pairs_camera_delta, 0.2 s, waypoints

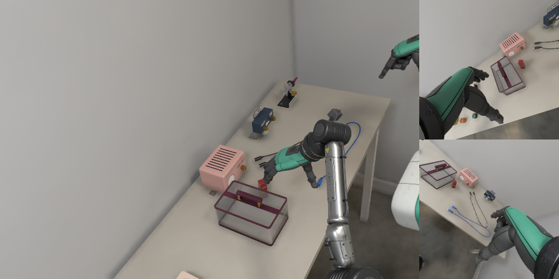R 572 -185 1171, 17 76 62, -87 -18 46, 72, tips 15 -12 123, 16 105 124, 6 44 74, -10 40 66, -21 39 60. L 220 105 1050, 17 76 62, 87 18 -46, 96, tips 15 12 123, 21 -106 124, 4 -106 125, -13 -107 122, -28 -104 102. Base. Camera 1053, -17 -76 -62

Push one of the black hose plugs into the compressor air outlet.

R: position x=-1 y=+0 z=+0 rotation rx=+0.1 ry=+0.1 rz=-0.1 grip=-1 thumb thumb_x=+0 thumb_y=+0 thumb_z=+0 index index_x=+0 index_y=+0 index_z=+0 middle middle_x=+0 middle_y=+0 middle_z=+0 ring ring_x=+0 ring_y=+0 ring_z=+0 little little_x=+0 little_y=+0 little_z=+0 | L: position x=-1 y=+0 z=+0 rotation rx=+0.1 ry=+0.0 rz=+0.0 | base forward=+26 left=+35 turn_left=-1.0
